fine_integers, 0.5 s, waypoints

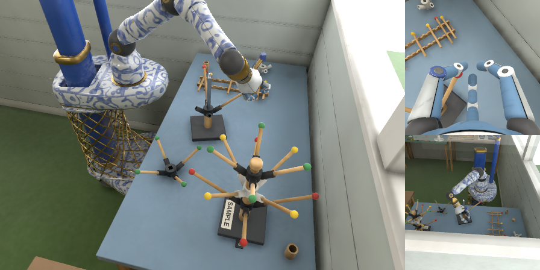R 621 -211 198, 45 49 -74, 38 -86 -34, 21, tips 0 -19 147, 16 9 146, -16 9 146. Base. Camera 469 -1070 819, -4 70 -71, 100 7 1
62138,-21085,19800,-25474,-3766,-7695,2062,0,-1867,14723,1562,874,14640,-1575,943,14629,0,0,0

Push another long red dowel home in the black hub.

62153,-22369,22946,-25634,-4312,-7703,2059,0,-1772,14624,1546,895,14577,-1589,940,14625,-58,-12,-15
